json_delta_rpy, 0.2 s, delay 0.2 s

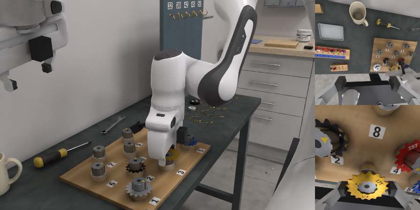R 440 4 59, 0 0 -100, 20 -98 0, 71. L 597 283 330, 16 -12 -98, 9 -99 14, 80. Camera 93 626 477, 49 -80 -36, -85 -52 0

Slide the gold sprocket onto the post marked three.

{"right": {"position": {"x": 0.3, "y": -1.2, "z": -0.7}, "grip": 0.71}}
